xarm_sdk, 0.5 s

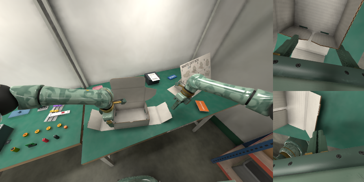R 482 -281 87, -10 35 -93, 45 -82 -36, 2. L 448 118 83, 12 1 -99, -99 -5 -13, 98. Base. Camera 148 -7 586, 71 -6 -70, -8 -100 0
right.set_servo_cartesian([482.2, -280.6, 87.3, -159.0, -4.4, 26.9])
right.set_gripper_position(17)
left.set_servo_cartesian([448.5, 118.3, 82.6, -172.8, 0.0, -87.1])
left.set_gripper_position(760)
base.move(0.0, 0.0, 0.0)

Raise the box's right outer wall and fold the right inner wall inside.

right.set_servo_cartesian([500.3, -295.6, 24.3, -152.6, 0.3, 2.6])
right.set_gripper_position(47)
left.set_servo_cartesian([446.8, 119.4, 66.7, -176.8, 0.2, -87.2])
left.set_gripper_position(757)
base.move(0.0, -0.1, 0.0)
